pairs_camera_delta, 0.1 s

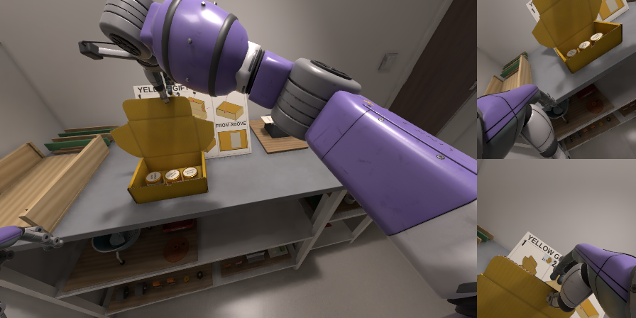R -207 -184 454, -7 54 84, -20 -83 52, 22, tips 15 29 124, 24 66 126, 6 66 125, -10 40 66. L -356 199 270, 3 85 53, 28 50 -82, 96, tips 15 12 123, 23 -106 124, 6 -106 125, -10 -40 66. Base. Head -17 38. Camera 1273, 0 -79 -62

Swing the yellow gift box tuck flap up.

R: position x=+0 y=+15 z=+12 grip=-8 thumb thumb_x=+0 thumb_y=+3 thumb_z=+0 index index_x=+0 index_y=-6 index_z=+0 middle middle_x=+0 middle_y=-4 middle_z=+0 ring ring_x=+0 ring_y=+0 ring_z=+0 | L: position x=+0 y=+0 z=+0 thumb thumb_x=+0 thumb_y=+0 thumb_z=+0 index index_x=+0 index_y=+0 index_z=+0 middle middle_x=+0 middle_y=+0 middle_z=+0 ring ring_x=+0 ring_y=+0 ring_z=+0 | base forward=+0 left=+0 turn_left=+0.0 | head pan=+0.1 tilt=+0.0
